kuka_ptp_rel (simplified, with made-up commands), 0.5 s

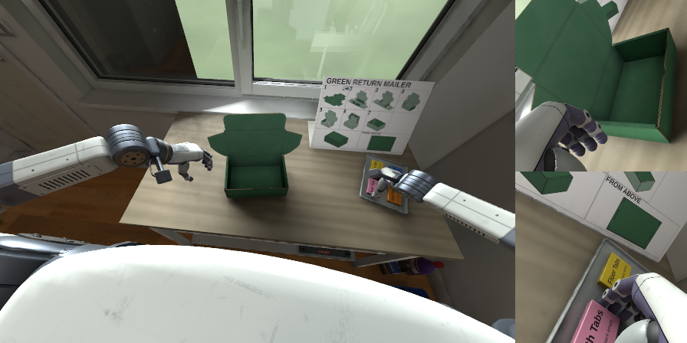R joints 46 69 -76 102 29 -48 74, 524 -395 758, 1 1 -100, 96 -28 1, 73, tips 16 4 125, 21 91 126, 4 92 125, -13 90 121, -27 91 108. L joints 6 80 -21 136 64 -51 14, 392 255 894, 0 0 -100, -79 62 0, 52, tips 15 -13 124, 21 -80 125, 4 -80 126, -12 -81 121, -27 -83 109. Torso joints 679. Base. Head 10 57. Camera 118 12 1377, 54 9 -84, 17 -99 0

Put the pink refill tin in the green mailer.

R: PTP_REL {A1 1.84, A2 2.02, A3 1.18, A4 2.98, A5 3.09, A6 -2.33, A7 -2.09}
R: GRIP(55.3)
R: SET_thumb({thumb_x 0.1, thumb_y 5.9, thumb_z -0.6})
R: SET_index({index_x 0.1, index_y -7.4, index_z -0.2})
R: SET_middle({middle_x 0.1, middle_y -6.0, middle_z -0.3})
R: SET_ring({ring_x 0.8, ring_y -2.8, ring_z 0.0})
R: SET_little({little_x -0.1, little_y -3.1, little_z 0.8})
L: PTP_REL {A1 -0.23, A2 0.31, A3 0.07, A4 0.07, A5 0.02, A6 0.35, A7 0.08}
L: GRIP(52.3)
